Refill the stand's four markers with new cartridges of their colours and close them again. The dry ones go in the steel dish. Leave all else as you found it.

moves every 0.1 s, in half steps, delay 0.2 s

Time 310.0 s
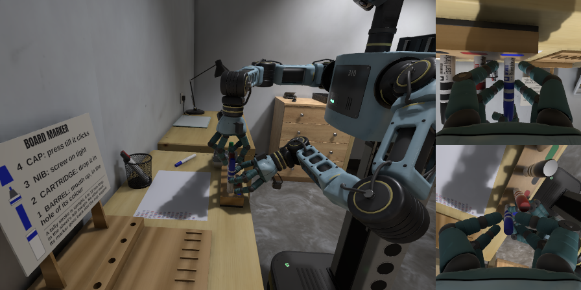C520 R514567410500600500590500543016t519484609i519516609m481523631r481477631e546507480 L519586406414550494507501400030t519523631i519477631m481486629r481517631e579555334

Rm500484495r500516495
Rm500484494r500516494
Rm500485493r500515493
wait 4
R509498504500544500500
R515498506500588500500
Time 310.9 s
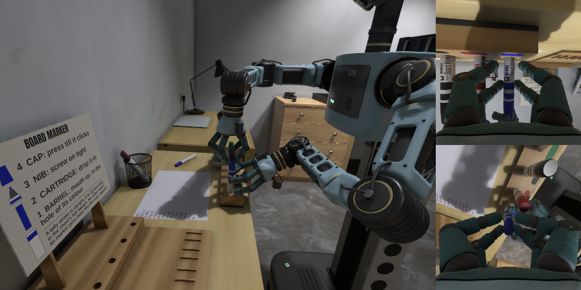C520 R514567410500600500590500543016t519484609i519516609m481515630r481486630e546507480 L519586406413550494507500400030t519523631i519477631m481486629r481517631e579555334

R522498504498624499500
R525498501498638499500
R525498497498642499500
R522498494499638497500
R516498491499614497500
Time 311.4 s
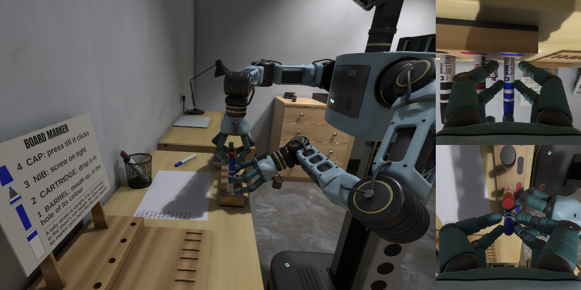C520 R517567410499600500597500478016t519484609i519516609m481515630r481486630e546507482 L519586406413550494507500400030t519523631i519477631m481486629r481517631e579555334

R512498492498588499500
R509498493500568500500
R509498495500560500500
R507498494500556500500
R507498494498556499500
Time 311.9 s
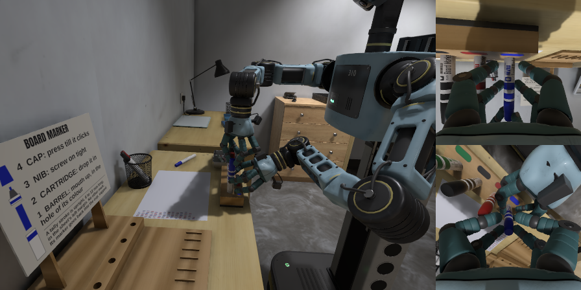C520 R520567409500600500559500419016t519484609i519516609m481515630r481486630e546507481 L519586406413550495507500400030t519523631i519477631m481487629r481517631e579555334

R505498493498554499500
R505498493498556499500
R505498493500556500500
R505498493500552500500
R501498496500538500500
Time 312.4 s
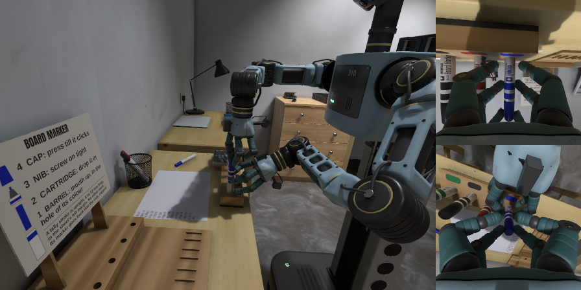C520 R521567407500600499523499403016t519484609i519516609m481515630r481486629e546507479 L519586406413550495506500400030t519523631i519477631m481487628r481517631e579555334

hold
hold
hold
hold
Rm500505500r500495500
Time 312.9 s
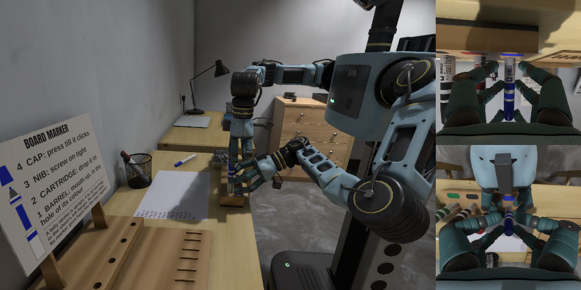C520 R521567406500600499503499400016t519484609i519516609m481515630r481486629e546507478 L519586406413550495506500400030t519523631i519477631m481487628r481517631e579555334

Rm500509499r500492499
Rm500508499r500494498
Rm500509499r500492499
R504500501m500503501r500495501
Rm500500501r500497502
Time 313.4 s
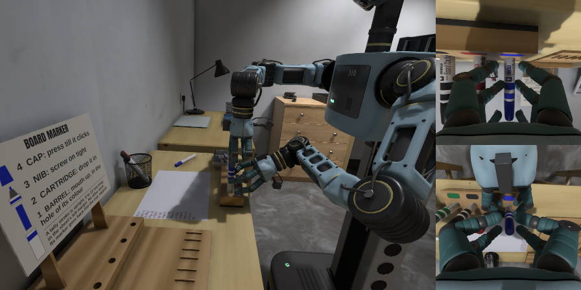C520 R521567406500600499503499400016t519484609i519516609m481522629r481480628e546507479 L519586406414550494507500400030t519523631i519477631m481487629r481517631e579555334

Rm500498502r500500503
Rm500498501
hold
hold
Lm500492499r500507500
Lm500494498r500510500
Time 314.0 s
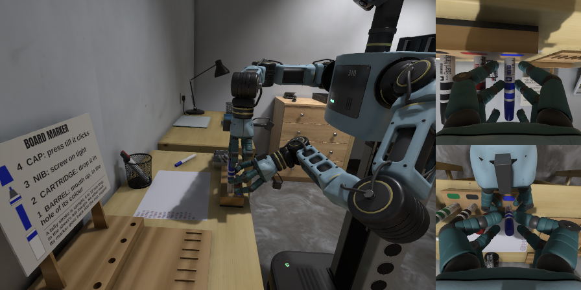C520 R521567406500600499503499400016t519484609i519516609m481523631r481477631e546507479 L519586406414550494507501400030t519523631i519477631m481487629r481517631e579555334

Lm500494498r500509499
Lm500491500r500506500
Lm500494502r500499500
Lm500498503
Lr500497500
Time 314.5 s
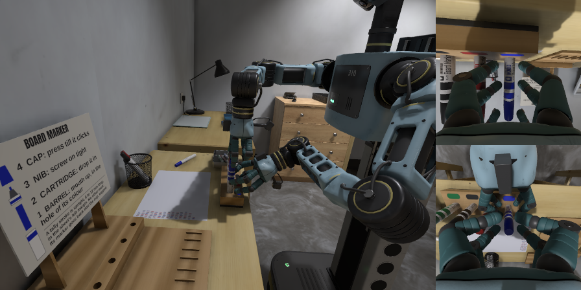C520 R521567406500600499503499400016t519484609i519516609m481523631r481478631e546507479 L519586406413550494507501400030t519523631i519477631m481480627r481526631e579555334

Lm500501502r500498500
hold
Lm500500501
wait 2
R502488501t500480509i500521510m500512488r500487488 L514498501t500507499i500492500m500492500r500508500
R502474501t500481509i500522511m500515489r500484489 L526498500t500507500
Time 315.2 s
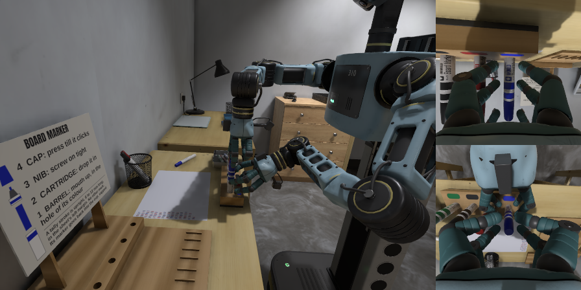C520 R521567406500600499503499400016t519484609i519516609m481523631r481478631e546507479 L519586406414550494507501400030t519523631i519477631m481477631r481523631e579555334

R502450501t500482508 L538498498500502500500
R502430505t500491504 L538498496500506500500i500497500r500503500
R500416511 L533496487500516500500
R497414523 L526492474500526500500
R493412540 L512486453500538500500
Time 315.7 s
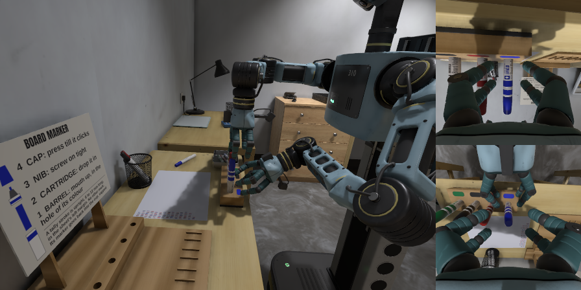C520 R521559406500600499503499400058t519463620i519537620m481537620r481462621e546504479 L524586405413550496505501400044t519530631i519470631m481470631r481530631e581556333

R490412556 L501482434499544502500
R487416566 L491480415497548501500
R487422566 L485480403497550501500
R489434560 L484476390498548499500
R491446550 L485470382500546500500
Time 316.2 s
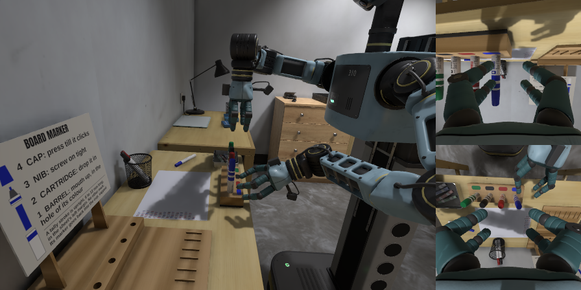C520 R518542415500600499503499400060t519462620i519538620m481538620r481462620e546496486 L526583394415550519478500403045t519530631i519470631m481469631r481530631e588540314

R494462536 L489464377500538500500
R497474525 L491458382500532500500
L495460399498522499500
L497464417498516499500
L500474442
